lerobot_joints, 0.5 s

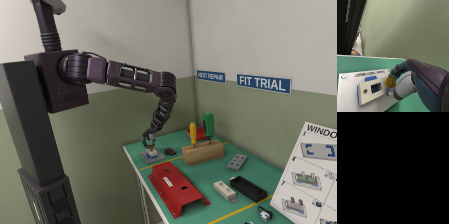R joints 70 35 -120 85 -55 32 93, 394 -78 51, 0 0 -100, -28 96 0, 23, tips 12 22 104, 20 57 105, 5 57 105, -9 36 47, -18 35 43. Torso joints 801. Base. Camera -308 -937 549, 68 67 -28, 67 -73 -11
{"j1.pos": 70.3, "j2.pos": 35.1, "j3.pos": -120.1, "j4.pos": 85.3, "j5.pos": -54.6, "j6.pos": 32.4, "j7.pos": 93.3, "grip.pos": 28, "thumb_x.pos": 12.1, "thumb_y.pos": 21.9, "thumb_z.pos": 104.0, "index_x.pos": 20.2, "index_y.pos": 57.2, "index_z.pos": 105.1, "middle_x.pos": 5.2, "middle_y.pos": 57.1, "middle_z.pos": 105.3, "ring_x.pos": -8.6, "ring_y.pos": 35.5, "ring_z.pos": 47.1, "little_x.pos": -18.2, "little_y.pos": 34.9, "little_z.pos": 43.1, "t1.pos": 800.9, "forward.pos": 0.0, "left.pos": 0.0, "turn_left.pos": 0.0}

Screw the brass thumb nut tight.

{"j1.pos": 83.4, "j2.pos": 29.9, "j3.pos": -147.2, "j4.pos": 99.7, "j5.pos": -41.7, "j6.pos": -10.1, "j7.pos": 118.5, "grip.pos": 10, "thumb_x.pos": 15.4, "thumb_y.pos": 38.5, "thumb_z.pos": 99.0, "index_x.pos": 18.8, "index_y.pos": 48.8, "index_z.pos": 102.9, "middle_x.pos": 5.0, "middle_y.pos": 49.5, "middle_z.pos": 102.7, "ring_x.pos": -8.9, "ring_y.pos": 34.8, "ring_z.pos": 47.4, "little_x.pos": -17.9, "little_y.pos": 34.9, "little_z.pos": 43.3, "t1.pos": 800.1, "forward.pos": 0.1, "left.pos": 0.1, "turn_left.pos": 0.0}
